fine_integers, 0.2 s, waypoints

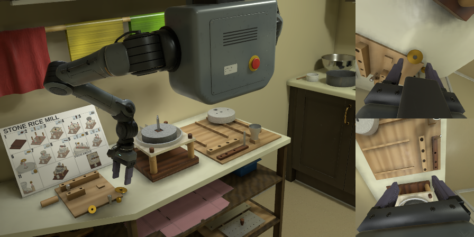R 385 -266 273, 0 0 -100, -100 -2 0, 86. L 334 243 61, 1 24 -97, -96 -27 -8, 60. Base. Camera -775 689 776, 77 -51 -37, -58 -82 -6
38500,-26591,27287,22463,-21942,39,8583,33400,24261,6060,-23509,17541,1983,5960,0,0,0

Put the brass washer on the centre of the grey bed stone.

38501,-26642,27303,22462,-21939,45,8583,33474,24207,4107,-23141,17184,2594,5960,-1,-19,-2
